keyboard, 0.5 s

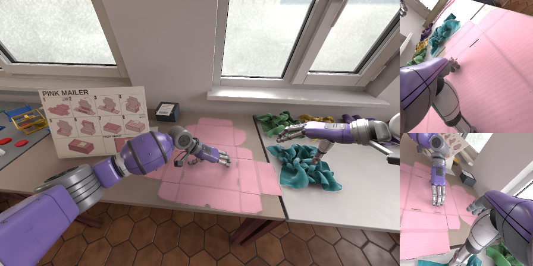R 323 344 287, -15 98 14, -74 -20 64, 96, tips 15 -12 123, 21 106 124, 4 107 125, -13 107 122. L 40 510 335, 2 98 18, -100 1 5, 96, tips 13 37 106, 21 -130 107, 4 -132 108, -13 -131 104. Base. Head 0 43. Camera 1307, 0 68 73, 100 0 0

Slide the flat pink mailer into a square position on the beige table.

L> a8 r1 s10 q3 thumb 2 0 1 middle -1 2 0
